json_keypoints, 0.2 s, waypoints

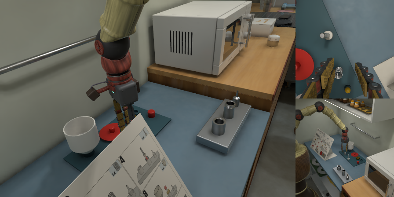R 590 -283 114, -2 -1 -100, -80 61 1, 44. Base. Camera 339 136 524, 34 -78 -53, -93 -35 -8
{"arm": {"points": [592.0, -281.5, 233.8, 615.2, -302.0, 113.6, 564.2, -263.3, 114.1]}, "base": [0.0, 0.0, 0.000]}

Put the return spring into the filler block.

{"arm": {"points": [625.6, -262.7, 216.5, 651.8, -279.1, 96.2, 597.2, -245.6, 96.8]}}
